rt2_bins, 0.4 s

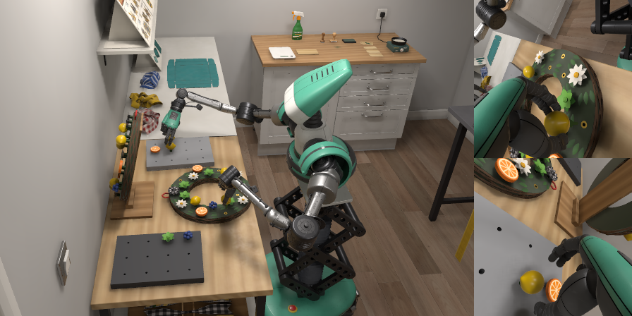R 629 -372 100, 27 -7 -96, 26 97 0, 63, tips 15 8 124, 24 85 125, 6 86 125, -10 40 66, -22 39 59. L 410 124 108, 26 -11 -96, 41 91 0, 32, tips 16 -22 124, 24 -69 125, 7 -70 125, -11 -43 56, -22 -42 51. Base. Camera 583 1560 1271, -12 -82 -56, -99 13 2

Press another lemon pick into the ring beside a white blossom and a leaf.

0 128 128 128 128 128 128 88 128 128 128 128 128 128 128 128 128 128 128 128 128 128 128 130 127 113 128 128 128 211 128 128 128 128 128 128 128 128 128 128 128 128 128 128 128 128 128 128
